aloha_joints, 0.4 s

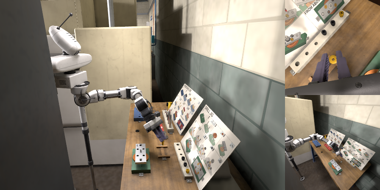R joints -39 89 85 105 119 68 -50, 851 -169 130, 60 -23 -77, -36 -93 -1, 17. Torso joints 633. Camera 1011 -1083 699, -27 91 -32, 96 28 -3
[-0.673, 1.559, 1.488, 1.837, 2.078, 1.184, -0.875, 0.15, 0.633]

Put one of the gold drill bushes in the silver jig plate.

[-0.705, 1.554, 1.498, 2.114, 2.159, 1.297, -1.105, 0.00, 0.633]
